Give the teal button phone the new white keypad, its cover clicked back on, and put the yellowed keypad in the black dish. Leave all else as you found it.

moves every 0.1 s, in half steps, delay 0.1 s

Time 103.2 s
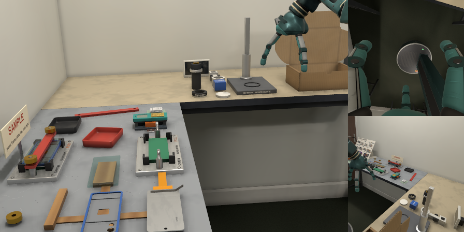C519 R594567574499600502597502476148t500416653i573542653m427542653e625522506

hold
B502500497
B506500490
B512500480
B519499469
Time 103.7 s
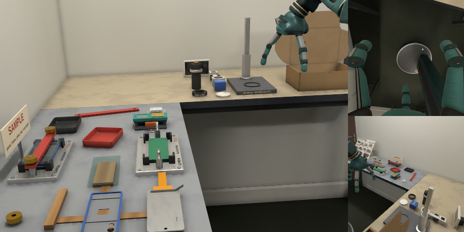C519 R594567575499600502597502474148t500416653i573542653m427542653e624522506

B526499460
B531499452
R498500502 B536498444
B540498435
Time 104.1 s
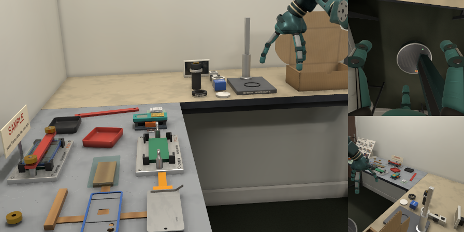C519 R594567580499600502593502462148t500416653i573542653m427542653e616522508

B544497431
R500502500 B547497426
B549496422
B550496420
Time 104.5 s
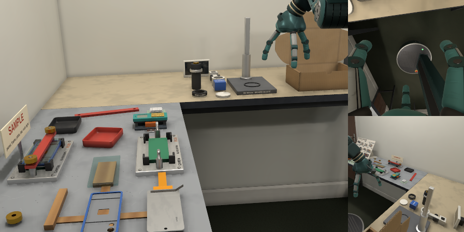C519 R597567589499600502582502443148t500416653i573542653m427542653e603522513

B551496420
B552496421
B551496421
B549496423
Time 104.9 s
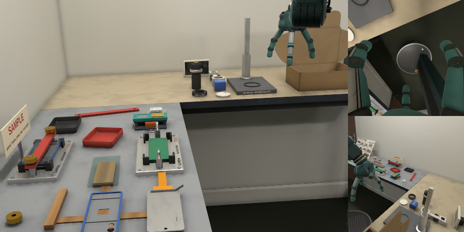C519 R601567599500600502566502425148t500416653i573542653m427542653e590522523

B546496427
B543497433
B539497440
B535498447
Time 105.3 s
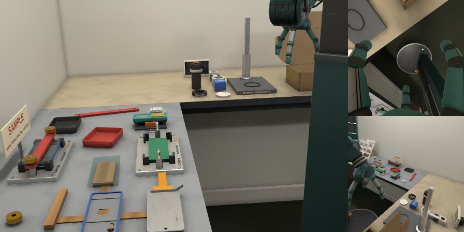C519 R606567605501600502551501414148t500416653i573542653m427542653e579522535

B529498455
R500500500 B524498463
B518499472
B511499483
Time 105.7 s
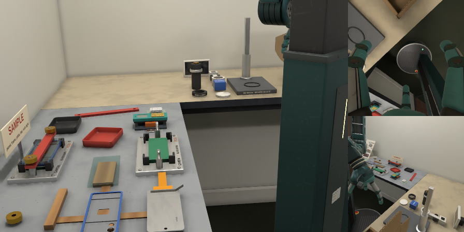C519 R611567610501600502537501407148t500416653i573542653m427542653e574522544

R500498498 B505499491
hold
hold
hold
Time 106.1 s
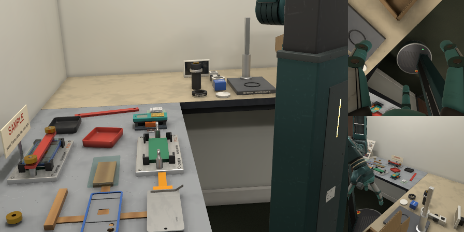C519 R612567611501600502535502406148t500416653i573542653m427542653e573522546

hold
hold
hold
hold
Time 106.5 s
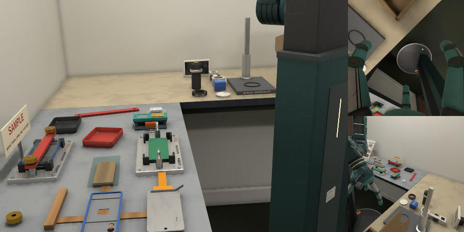C519 R612567611501600502535502406148t500416653i573542653m427542653e573522546

R488502495502494498500t500502500i499499500m501499500
R469504488506486496500t500507500i494497500m506497500
R440508478510478493500t500512500i490494500m510494500
R418512469513468489500t500511500i490494500m510494500
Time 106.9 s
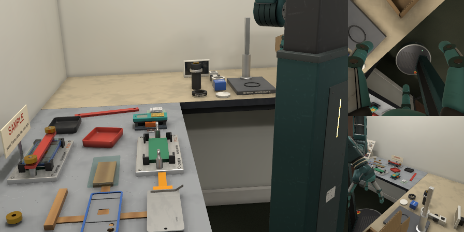C519 R608568609503600505541503409142t500421653i569540653m431540653e570523544

R403514462519456487500t500508500i491495500m509495500
R399514458521448485500t500505500i491495500m509495500
R399514458523444484500t500504500i491495500m509495500
R399516458523442484500t500506500i491495500m509495500
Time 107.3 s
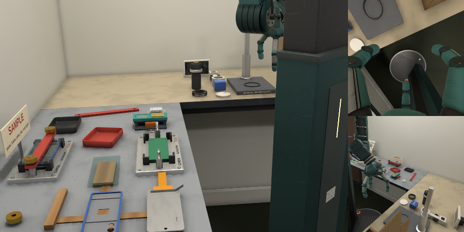C519 R587571601509597521569509428116t500432653i557533653m443533653e556525528

R401516458523442486500t500507500i491495500m509495500
R399514458521440487500t500508500i490494500m510494500
R401514458515438489500t500508500i490494500m510494500
R401514458511436491500t500508500i490494500m510494500
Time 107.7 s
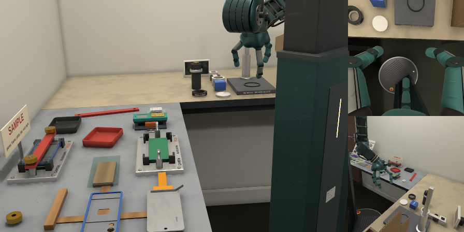C519 R566574593506592540594508466093t500440653i546526653m454526653e544522510

R403514458506436494500t500508500i496498500m504498500
R403512458502434494500t500508500i496497500m504498500
R405510458502432496500t500509500
R409510458502434496500t500503500i494496499m506496499
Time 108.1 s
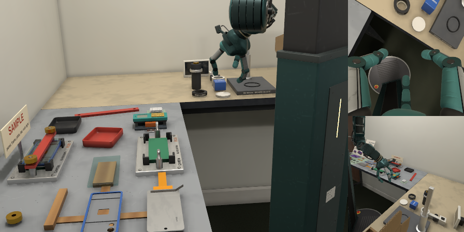C519 R544576584491590543599503514076t500450653i539522653m461522653e546519499

R438508472500456498500t500515497i479488494m521488494
R475504490500482500500t500504500i500500499m500500499
Ri505503501m495503501
hold
